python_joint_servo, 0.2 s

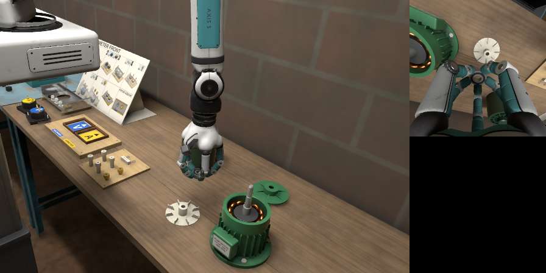R joints 37 52 123 2 5 -97, 365 -226 937, 0 0 -100, 53 85 0, 28, tips 0 -22 145, 21 -7 145, 13 18 144, -13 17 144, -21 -6 145. Torso joints 932. Base. Camera -166 -714 1437, 65 59 -48, 70 -71 9
arm.servo_j([0.641, 0.901, 2.145, 0.031, 0.093, -1.687])
arm.gripper.move(0.028)
arm.move_thumb(0.000, -0.022, 0.145)
arm.move_index(0.021, -0.007, 0.145)
arm.move_middle(0.013, 0.018, 0.144)
arm.move_ring(-0.013, 0.017, 0.144)
arm.move_little(-0.021, -0.006, 0.145)
torso.move(0.932)
base.move(0.000, 0.000, 0.000)

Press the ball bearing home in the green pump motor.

arm.servo_j([0.712, 0.842, 2.095, 0.002, 0.202, -1.731])
arm.gripper.move(0.013)
arm.move_thumb(0.000, -0.006, 0.136)
arm.move_index(-0.002, 0.000, 0.131)
arm.move_middle(0.001, -0.001, 0.132)
arm.move_ring(0.001, -0.001, 0.131)
arm.move_little(0.002, 0.000, 0.131)
